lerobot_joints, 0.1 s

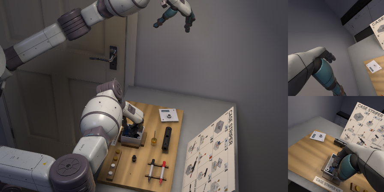R joints 138 35 -97 111 72 -81 102, 737 -5 86, -11 22 -97, 93 -32 -18, 7, tips 21 45 153, 33 71 155, 9 72 155. L joints 150 12 -67 37 53 -105 9, 939 195 477, -16 34 -93, -99 -4 15, 119, tips 21 14 152, 30 -130 154, 6 -130 154. Torso joints 293. Base. Camera 548 -1090 1157, 17 76 -63, 98 -17 6
{"right_j1.pos": 138.2, "right_j2.pos": 34.7, "right_j3.pos": -96.6, "right_j4.pos": 111.0, "right_j5.pos": 72.0, "right_j6.pos": -81.3, "right_j7.pos": 101.6, "right_grip.pos": 6, "right_thumb_x.pos": 21.3, "right_thumb_y.pos": 44.5, "right_thumb_z.pos": 153.0, "right_index_x.pos": 33.3, "right_index_y.pos": 71.3, "right_index_z.pos": 155.0, "right_middle_x.pos": 9.0, "right_middle_y.pos": 71.8, "right_middle_z.pos": 154.7, "left_j1.pos": 149.6, "left_j2.pos": 11.6, "left_j3.pos": -66.7, "left_j4.pos": 37.2, "left_j5.pos": 52.8, "left_j6.pos": -105.2, "left_j7.pos": 9.1, "left_grip.pos": 100, "left_thumb_x.pos": 21.4, "left_thumb_y.pos": 13.5, "left_thumb_z.pos": 151.9, "left_index_x.pos": 29.9, "left_index_y.pos": -129.6, "left_index_z.pos": 153.6, "left_middle_x.pos": 5.8, "left_middle_y.pos": -130.1, "left_middle_z.pos": 154.5, "t1.pos": 292.6, "forward.pos": 0.0, "left.pos": 0.0, "turn_left.pos": 0.0}

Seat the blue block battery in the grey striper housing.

{"right_j1.pos": 138.9, "right_j2.pos": 34.6, "right_j3.pos": -96.6, "right_j4.pos": 112.2, "right_j5.pos": 70.9, "right_j6.pos": -82.4, "right_j7.pos": 103.6, "right_grip.pos": 6, "right_thumb_x.pos": 21.2, "right_thumb_y.pos": 44.4, "right_thumb_z.pos": 153.0, "right_index_x.pos": 33.3, "right_index_y.pos": 71.2, "right_index_z.pos": 155.0, "right_middle_x.pos": 9.0, "right_middle_y.pos": 72.1, "right_middle_z.pos": 154.7, "left_j1.pos": 149.6, "left_j2.pos": 11.7, "left_j3.pos": -66.7, "left_j4.pos": 37.4, "left_j5.pos": 52.9, "left_j6.pos": -105.3, "left_j7.pos": 9.2, "left_grip.pos": 100, "left_thumb_x.pos": 21.4, "left_thumb_y.pos": 13.5, "left_thumb_z.pos": 151.9, "left_index_x.pos": 29.9, "left_index_y.pos": -129.6, "left_index_z.pos": 153.6, "left_middle_x.pos": 5.8, "left_middle_y.pos": -130.1, "left_middle_z.pos": 154.5, "t1.pos": 292.7, "forward.pos": 0.1, "left.pos": 0.0, "turn_left.pos": 0.0}
